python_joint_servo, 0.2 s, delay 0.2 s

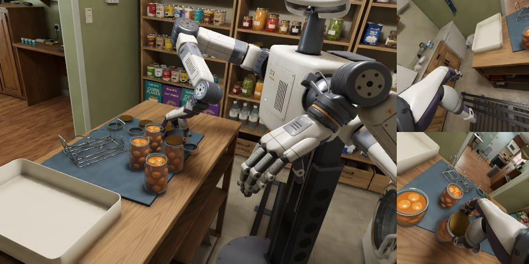R joints 106 18 -115 122 -110 95 -37, 450 -80 139, 1 -1 -100, 77 -63 1, 65, tips 15 7 124, 24 87 125, 6 87 126, -10 40 64, -22 39 58. L joints -24 71 66 133 86 -98 26, 351 417 314, 0 0 -100, -100 0 0, 96, tips 15 12 123, 21 -106 124, 4 -106 125, -13 -107 122, -28 -104 102. Torso joints 722. Base. Camera 612 801 623, -24 -86 -45, -97 23 8
right.servo_j([1.852, 0.316, -2.008, 2.132, -1.929, 1.663, -0.637])
right.gripper.move(0.065)
right.move_thumb(0.015, 0.007, 0.124)
right.move_index(0.024, 0.087, 0.125)
right.move_middle(0.006, 0.087, 0.126)
right.move_ring(-0.010, 0.040, 0.064)
right.move_little(-0.022, 0.039, 0.058)
left.servo_j([-0.428, 1.246, 1.155, 2.321, 1.499, -1.717, 0.451])
left.gripper.move(0.096)
left.move_thumb(0.015, 0.012, 0.123)
left.move_index(0.021, -0.106, 0.124)
left.move_middle(0.004, -0.106, 0.125)
left.move_ring(-0.013, -0.107, 0.122)
left.move_little(-0.028, -0.104, 0.102)
torso.move(0.722)
base.move(0.000, 0.000, 0.000)

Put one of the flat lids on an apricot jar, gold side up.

right.gripper.move(0.073)
right.move_thumb(0.015, 0.002, 0.124)
right.move_index(0.024, 0.092, 0.125)
right.move_middle(0.006, 0.092, 0.126)
right.move_little(-0.021, 0.039, 0.059)
